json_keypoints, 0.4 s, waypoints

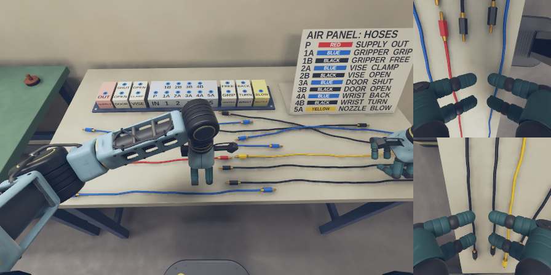R 412 -515 72, 0 1 -100, 100 2 0, 16, tips 19 -16 109, 19 16 109, -19 17 109, -19 -16 109. L 393 14 74, 0 1 -100, -100 -6 0, 13, tips 19 14 109, 19 -15 109, -19 -15 109, -19 15 109. Base. Head 0 54. Camera 126 -2 610, 58 0 -81, 0 -100 0
{"right": {"points": [411.8, -516.2, 192.0, 394.3, -515.5, 71.9, 429.8, -514.9, 72.0], "thumb": [18.6, -16.0, 108.9], "index": [18.6, 15.7, 109.0], "middle": [-18.6, 16.5, 109.0], "ring": [-18.6, -16.3, 109.0]}, "left": {"points": [393.4, 12.9, 193.7, 376.8, 13.1, 73.8, 409.3, 15.0, 73.7], "thumb": [18.6, 14.2, 109.2], "index": [18.6, -14.5, 108.9], "middle": [-18.6, -14.5, 108.8], "ring": [-18.6, 14.5, 108.7]}, "base": [0.0, 0.0, 0.000], "head": [0.001, 0.949]}

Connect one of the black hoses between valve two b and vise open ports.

{"right": {"points": [394.1, -641.7, 157.1, 376.3, -641.7, 37.0, 412.5, -641.0, 37.1], "thumb": [18.6, -16.0, 108.8], "index": [18.6, 16.0, 108.9], "middle": [-18.6, 16.3, 109.3], "ring": [-18.6, -16.0, 109.1]}, "left": {"points": [381.3, -125.0, 159.2, 364.7, -124.9, 39.3, 397.2, -124.1, 39.2], "thumb": [18.5, 14.2, 108.8], "index": [18.6, -14.1, 108.5], "middle": [-18.6, -14.3, 108.5], "ring": [-18.6, 14.4, 108.4]}, "base": [0.0, -0.1, 0.000]}
